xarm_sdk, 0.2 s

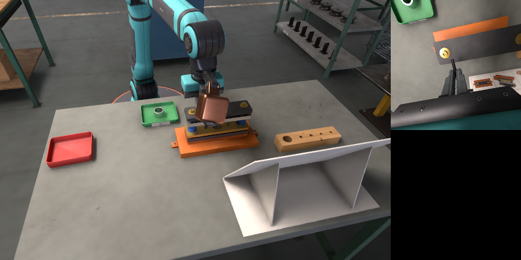R 679 360 181, 0 0 -100, -32 95 0, 6. Camera 1274 381 668, -72 -5 -69, -8 100 1
arm.set_servo_cartesian([679.5, 360.3, 180.9, -179.8, 0.1, -161.2])
arm.set_gripper_position(44)

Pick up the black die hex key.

arm.set_servo_cartesian([626.3, 399.5, 177.8, -180.1, -0.1, -162.3])
arm.set_gripper_position(0)
